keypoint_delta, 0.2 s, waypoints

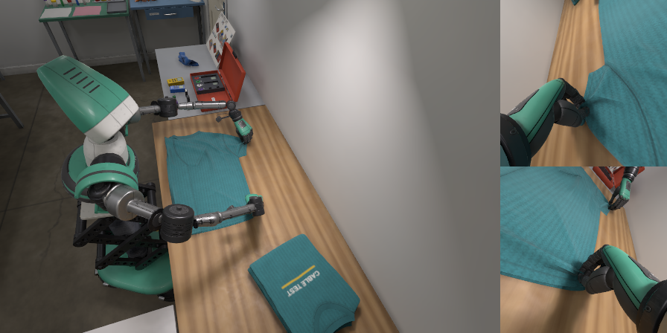R 42 1084 700, 6 100 1, -14 0 99, 0, tips 16 44 121, 18 59 126, 4 55 124, -12 52 122, -28 53 109. L 2 1084 1169, 8 99 8, -64 -1 77, 0, tips 16 -45 121, 16 -59 125, 4 -55 124, -12 -52 122, -28 -54 110. Base. Camera 1100, 3 74 67, 100 -4 0

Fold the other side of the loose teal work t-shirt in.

R500498500499501498499501498t504528485i501479491m501492496r500499500l500500500 L499492500497500504503501497t503472485i504521492m501508496r500501500l500501500 B500500500
